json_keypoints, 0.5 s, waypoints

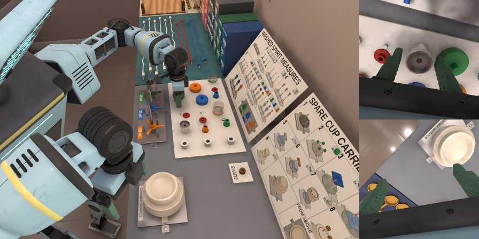R 497 -22 237, 0 0 -100, 0 100 0, 110. L 367 520 37, 0 0 -100, -49 87 0, 56. Base. Camera 737 -219 755, -31 63 -71, 91 41 -4
{"right": {"points": [496.6, -22.1, 357.1, 496.6, -87.1, 237.1, 496.7, 42.9, 237.2]}, "left": {"points": [368.0, 520.4, 157.4, 349.0, 553.6, 37.4, 386.0, 487.1, 37.3]}, "base": [0.0, 0.0, 0.000]}

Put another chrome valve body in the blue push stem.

{"left": {"points": [368.1, 520.5, 157.5, 354.1, 544.5, 37.6, 380.9, 496.4, 37.5]}}
